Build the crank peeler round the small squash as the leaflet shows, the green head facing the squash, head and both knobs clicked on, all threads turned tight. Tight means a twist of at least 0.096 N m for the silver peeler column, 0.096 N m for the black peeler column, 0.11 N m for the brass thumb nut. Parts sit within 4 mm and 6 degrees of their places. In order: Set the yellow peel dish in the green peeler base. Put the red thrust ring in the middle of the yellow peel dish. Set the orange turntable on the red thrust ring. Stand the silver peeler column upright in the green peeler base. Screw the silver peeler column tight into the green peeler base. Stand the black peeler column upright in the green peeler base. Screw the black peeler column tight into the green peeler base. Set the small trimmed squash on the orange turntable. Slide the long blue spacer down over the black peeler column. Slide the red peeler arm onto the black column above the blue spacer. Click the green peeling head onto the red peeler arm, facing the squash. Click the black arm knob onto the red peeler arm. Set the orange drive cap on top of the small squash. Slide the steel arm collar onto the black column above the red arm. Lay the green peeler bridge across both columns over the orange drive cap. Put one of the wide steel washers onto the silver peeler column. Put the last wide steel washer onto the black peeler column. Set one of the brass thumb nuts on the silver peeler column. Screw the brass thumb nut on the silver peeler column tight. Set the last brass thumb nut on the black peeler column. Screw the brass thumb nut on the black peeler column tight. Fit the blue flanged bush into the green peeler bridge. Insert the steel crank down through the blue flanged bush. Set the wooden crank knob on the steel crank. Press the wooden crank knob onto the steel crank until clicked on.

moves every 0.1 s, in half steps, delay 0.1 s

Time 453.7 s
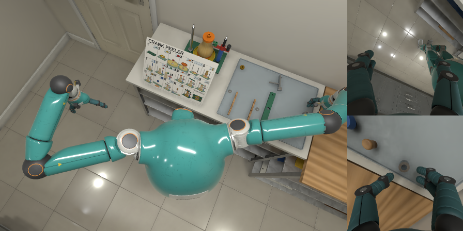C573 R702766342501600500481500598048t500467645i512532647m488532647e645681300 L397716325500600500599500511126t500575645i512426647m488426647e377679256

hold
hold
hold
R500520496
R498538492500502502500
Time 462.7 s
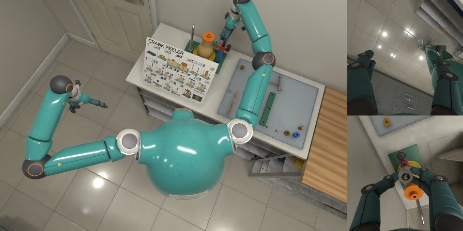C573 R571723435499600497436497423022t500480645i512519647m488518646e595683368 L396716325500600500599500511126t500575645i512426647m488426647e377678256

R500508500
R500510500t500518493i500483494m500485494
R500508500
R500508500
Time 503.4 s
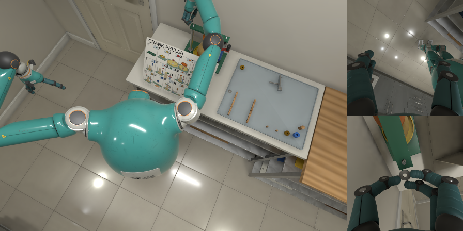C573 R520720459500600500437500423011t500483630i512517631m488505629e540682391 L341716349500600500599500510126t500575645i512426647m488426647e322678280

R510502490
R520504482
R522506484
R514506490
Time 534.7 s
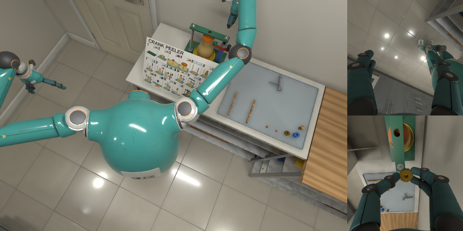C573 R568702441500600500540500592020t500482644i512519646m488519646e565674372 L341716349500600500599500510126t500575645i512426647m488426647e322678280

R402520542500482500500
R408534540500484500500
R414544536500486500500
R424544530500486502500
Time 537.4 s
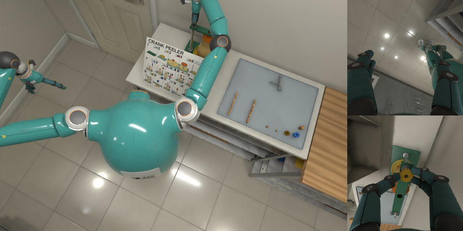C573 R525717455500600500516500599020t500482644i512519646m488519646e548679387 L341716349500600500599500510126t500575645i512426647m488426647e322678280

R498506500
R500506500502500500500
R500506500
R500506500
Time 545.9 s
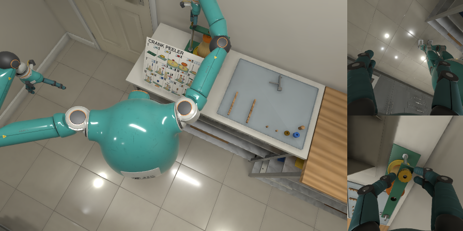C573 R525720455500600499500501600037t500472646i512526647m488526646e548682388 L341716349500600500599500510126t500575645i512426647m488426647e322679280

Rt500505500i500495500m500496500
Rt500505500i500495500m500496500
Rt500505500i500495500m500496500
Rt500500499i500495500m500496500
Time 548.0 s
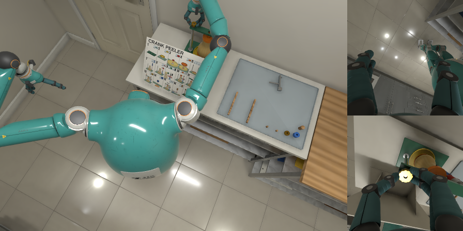C573 R525720455499600500599501488021t500480645i512517646m488519646e548680387 L341716349500600500599500510126t500575645i512426647m488426647e322678280

R500500498498612500500
R500500498498612500500
R500500498500612500500
R500500498500610500500
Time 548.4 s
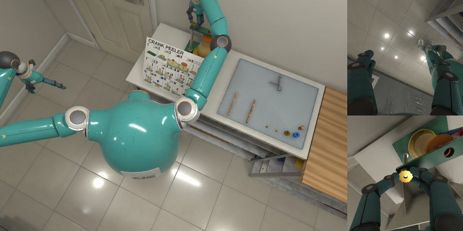C573 R525720456499600500558501418021t500480645i512517646m488519646e548680387 L341716349500600500599500510126t500575645i512426647m488426647e322678280

R498500498498610500500
R498500498498612500500e498490498
R498500498498610500500
R498500498500612502500
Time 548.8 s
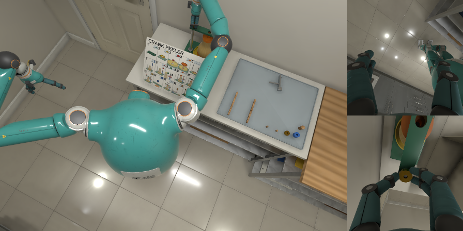C573 R525720455500600501479501402021t500480645i512517646m488519646e549678386 L341716349500600500599500510126t500575645i512426647m488426647e322678280

R498500500500610502500
R498500500498612500500
R496500500498610500500
R498500500500610500500
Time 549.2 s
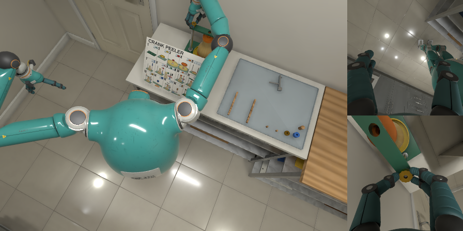C573 R525720455500600501413500451021t500480645i512517646m488519646e549677386 L342716349500600500599500510126t500575645i512426647m488426647e322678280

R498500500500610500500
R498500500498612500500
R498500502498610502500
R498500502500586502500
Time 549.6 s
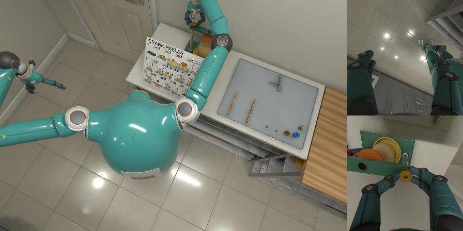C573 R525720455501600500405501531021t500480645i512517646m488519646e548677386 L341716349500600500599500510126t500575645i512426647m488426647e322678280

R498500502500542500500
hold
hold
R500500502502500500500t500512496i500492498m500492498
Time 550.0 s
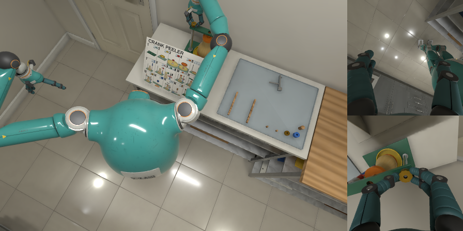C573 R525721455501600500424501565021t500480645i512517646m488519646e548676386 L341716349500600500599500510126t500575645i512426647m488426647e322678280

Rt500504499i500497499m500497499
Rt500499500i500501500m500501500
R498500502500492500500t500498500i500502500m500502500
R500500502500454500500t500497500i500503500m500503500
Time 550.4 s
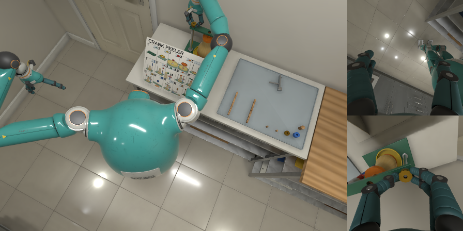C573 R525720455501600500425500566023t500478646i512518646m488519646e548676386 L341716349500600500599500510126t500575645i512426647m488426647e322678280

R500500500500412500500t500497500i500504500m500505500
R500502500502394500500t500495499i500507500m500505500e504498498
R500500500502390500500
R502498500502388500500t500498500
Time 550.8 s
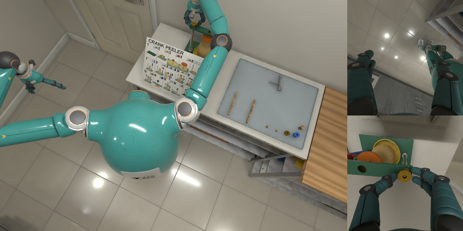C573 R525721455500600501400500507033t500473645i512523646m488524646e548676385 L341716349500600500599500510126t500575645i512426647m488426647e322678280

R502500500500388500500i500502500m500502500
R500502500500390500500
R498502500502390500500
R500500500502390500500
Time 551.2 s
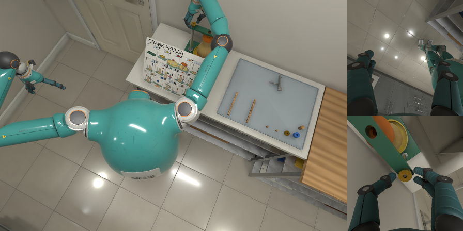C573 R525720455499600501421500439037t500472646i512526646m488526646e549678386 L341716349500600500599500510126t500575645i512426647m488426647e322678280

R502498500502388498500
R500500500502388500500
R500500500500390500500
R500502500500388500500
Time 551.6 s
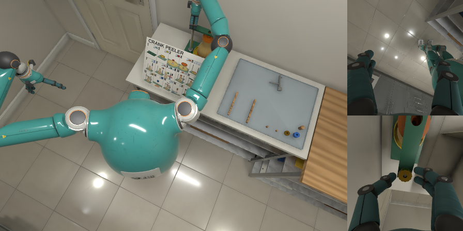C573 R525720455499600501503501400037t500472646i512526646m488527646e549679386 L341716349500600500599500510126t500575645i512426647m488426647e322678280

R500500500502390500500
R500500500502390500500
R500500500502390500500
R498500500502388500500
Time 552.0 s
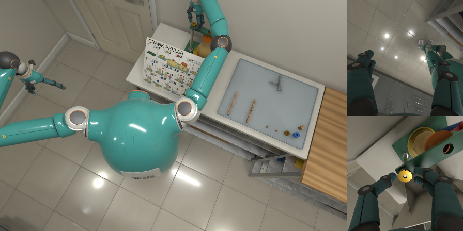C573 R525720455499600500568501427037t500472646i512526646m488527646e549680387 L341716349500600500599500510126t500575645i512426647m488426647e322678280

R500500500502390500500
R500500500500390500500e496496500
R500500500500390498500
R500500500502390500500
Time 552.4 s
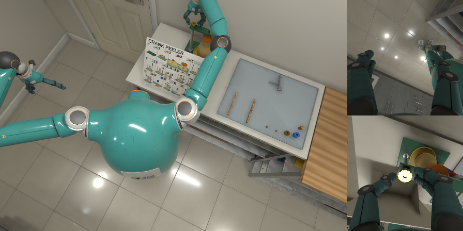C573 R525721455499600499600501502037t500472646i512526646m488527646e548680387 L341716349500600500599500510126t500575645i512426647m488426647e322678280

R500500500502390500500
R502500500502388500500
R498500500500388500500
R498500500500390500500
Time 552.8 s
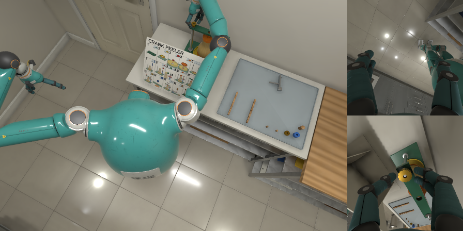C573 R525720455500600500566500575037t500472646i512526646m488527646e548681387 L341716349500600500599500510126t500575645i512426647m488426647e322679280

R500500500502396500500
R502500500502434500500
hold
hold
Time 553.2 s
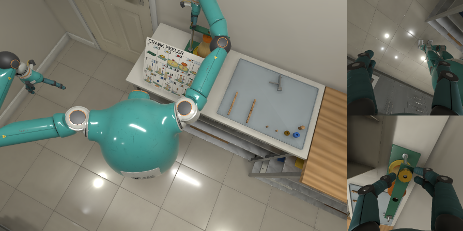C573 R525720455500600500503500600037t500472646i512526646m488527646e548681387 L341716349500600500599500510126t500575645i512426647m488426647e322679280

hold
Rt500505500i500495500m500496500
hold
Rt500505500
Rt500505500i500495500m500496500
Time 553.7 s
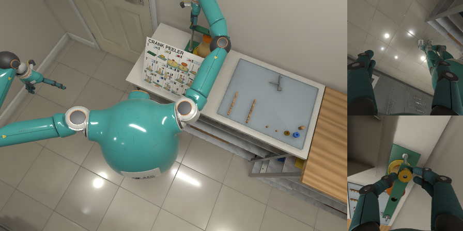C573 R525720455500600500502500600031t500476646i512523646m488524646e548681387 L341716349500600500599500510126t500575645i512426647m488426647e322679280

Rt500505500i500495500m500496500
Rt500501500i500495500
Ri500495500m500496500
Ri500501500m500496501
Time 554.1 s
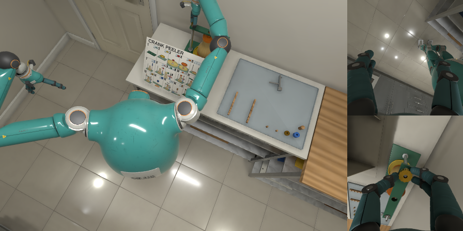C573 R525720455500600500502500600024t500478646i512518647m488520646e548681387 L341716349500600500599500510126t500575645i512426647m488426647e322679280

Ri500501500
Rt500502499i500499499m500501500
Rt500508497i500494498m500496498
Rt500512496i500490497m500493497
R500500500500524500500t500512496m500492497
R500500500498568500500m500492497
R500500500498598500500
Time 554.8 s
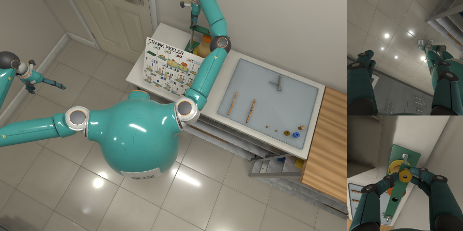C573 R525721455500600500509500600021t500479645i512517646m488518646e548681387 L341716349500600500599500510126t500575645i512426647m488426647e322679280

R500500500498608500500t500512496i500491497m500492497
R500500500500610500500t500513495i500490497m500491497
R500500500500612500500t500515494i500488496m500490496
R500500500498610500500m500489496
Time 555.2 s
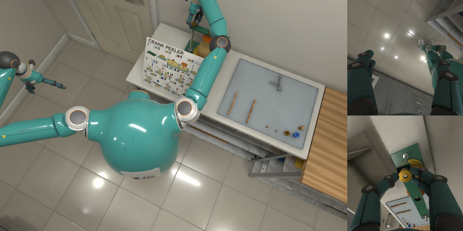C573 R525721455500600499576501564021t500480645i512517646m488518646e548681387 L341716349500600500599500510126t500575645i512426647m488426647e322679280

R500500500498610500500e498490498
R500500500498610500500
R500500500500610500500
R500500500500612500500
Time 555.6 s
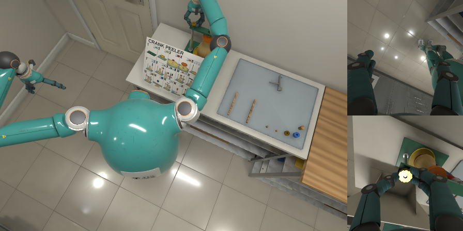C573 R525721455499600499599501487020t500480645i512517646m488517646e548680387 L341716349500600500599500510126t500575645i512426647m488426647e322678280

R500500500498612500500
R500500500498612500500
R500500498500610500500
R500500498500610500500
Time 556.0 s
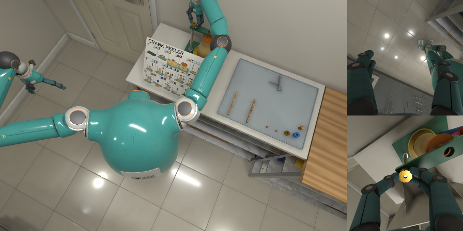C573 R525721455499600500557500418020t500480645i512517646m488517646e548679386 L341716349500600500599500510126t500575645i512426647m488426647e322678280

R500500500498612500500
R500500500498612500500
R500500500500612500500
R500500500500610500500
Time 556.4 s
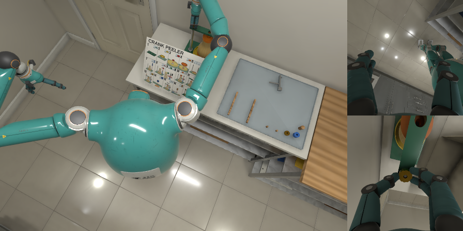C573 R525721455500600500478500403020t500480645i512517646m488517646e549679386 L341716349500600500599500510126t500575645i512426647m488426647e322678280

R498500500500612502500
R498500500500612502500
R498500500498610500500e496488496
R498500500498610500500
